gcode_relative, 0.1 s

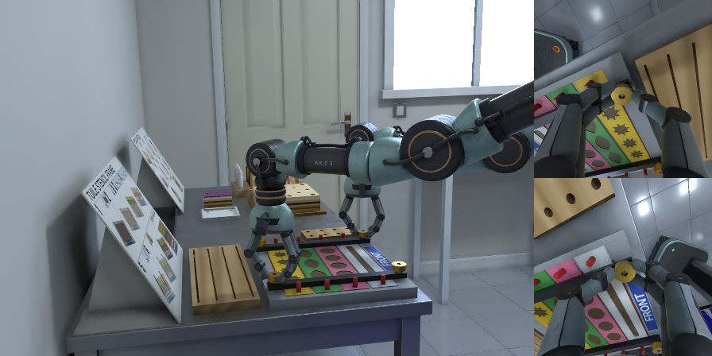R 610 -125 59, 0 0 -100, -94 -35 0, 20, tips 0 -19 145, 12 19 146, -12 18 146. L 668 221 59, 0 0 -100, 98 21 0, 20, tips 0 19 144, 12 -18 146, -12 -18 146. Base. Camera 170 1059 450, 51 -84 -20, -86 -51 -3

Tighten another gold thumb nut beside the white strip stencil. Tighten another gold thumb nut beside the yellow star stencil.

T1 G91 G1 X0.0 Y0.0 Z0.0 A0.0 B0.0 C0.0 S5.0
T1 M100 (thumb) 0.0 -2.5 1.8
T1 M100 (index) 0.0 1.8 1.1
T1 M100 (middle) 0.0 2.4 1.5
T2 G91 G1 X-0.2 Y-0.2 Z0.3 A0.1 B-0.1 C0.2 S5.1
T2 M100 (thumb) 0.0 2.5 1.5
T2 M100 (index) 0.0 -2.9 1.4
T2 M100 (middle) 0.0 -3.1 1.6
